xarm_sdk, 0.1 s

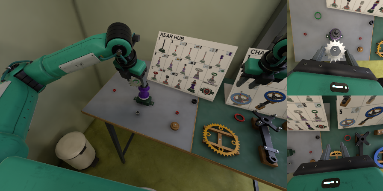R 584 -302 218, 33 -4 -94, -10 -100 1, 33. L 533 132 205, 31 -12 -94, -33 -94 1, 68. Base. Camera 133 16 558, 67 14 -73, 20 -98 0
right.set_servo_cartesian([584.2, -302.0, 217.8, 179.5, -19.4, -5.4])
right.set_gripper_position(255)
left.set_servo_cartesian([533.4, 131.7, 204.7, 179.5, -19.2, -19.2])
left.set_gripper_position(526)
base.move(0.0, 0.0, 0.0)

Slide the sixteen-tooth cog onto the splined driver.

right.set_servo_cartesian([584.5, -302.8, 217.4, 179.6, -19.3, -5.4])
left.set_servo_cartesian([551.7, 129.4, 202.7, 179.5, -19.3, -18.1])
left.set_gripper_position(449)
base.move(0.0, 0.1, 0.0)
